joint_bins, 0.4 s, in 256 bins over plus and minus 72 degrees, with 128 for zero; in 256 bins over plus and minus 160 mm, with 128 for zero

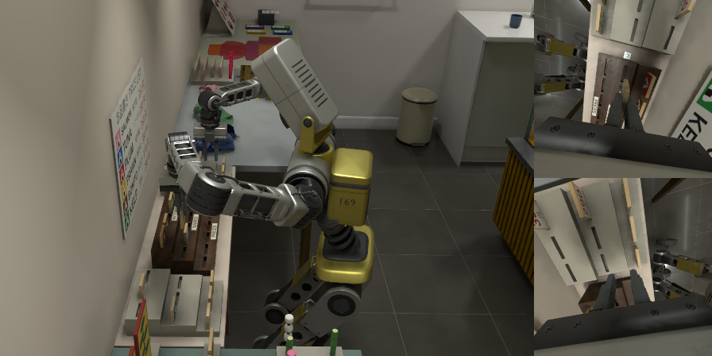R joints 111 56 -104 108 -78 90 -51, 419 -246 144, 0 0 -100, -98 -20 0, 26. L joints 126 44 -111 112 -65 86 -16, 388 169 192, 0 1 -100, 98 20 0, 7. Torso joints 352. Base. Camera -84 1521 1115, 15 -85 -50, -98 -18 3

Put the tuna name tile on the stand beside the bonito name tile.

125 150 127 124 120 130 103 59 120 100 130 113 129 119 139 0 128 128 128 128
